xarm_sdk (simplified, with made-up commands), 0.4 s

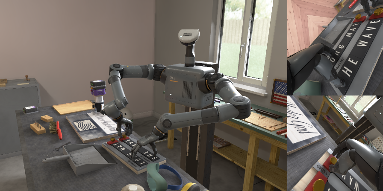R 459 -166 54, 0 2 -100, -100 -1 0, 34, tips 17 22 123, 26 72 125, 6 72 124, -13 40 66. L 543 80 44, 3 -1 -100, -80 61 -3, 96, tips 18 9 122, 29 -106 123, 6 -107 125, -18 -107 121. Base. Camera 1368 845 674, -70 -66 -27, -69 73 1
right.set_servo_cartesian([459.2, -166.3, 54.4, 179.9, 0.9, -89.7])
right.set_gripper_position(301)
right.move_thumb(17.1, 21.6, 123.4)
right.move_index(25.8, 72.0, 124.6)
right.move_middle(5.6, 72.1, 124.4)
right.move_ring(-13.1, 40.3, 66.4)
left.set_servo_cartesian([543.5, 79.9, 44.4, -178.5, 0.6, -127.3])
left.set_gripper_position(850)
left.move_thumb(17.6, 8.8, 121.7)
left.move_index(29.1, -106.0, 123.5)
left.move_middle(5.6, -106.9, 125.1)
left.move_ring(-18.0, -107.0, 121.0)
base.move(0.0, 0.0, 0.0)

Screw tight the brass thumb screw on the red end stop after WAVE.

right.set_servo_cartesian([461.7, -167.1, 53.0, 179.9, -0.1, -39.3])
right.set_gripper_position(300)
right.move_thumb(17.1, 21.4, 123.4)
right.move_index(25.6, 72.1, 124.6)
right.move_middle(5.6, 71.8, 124.4)
right.move_ring(-13.2, 40.1, 65.9)
left.set_servo_cartesian([543.1, 81.4, 37.2, -180.0, 0.4, -127.2])
left.move_thumb(17.6, 9.9, 122.2)
left.move_middle(5.6, -106.3, 126.2)
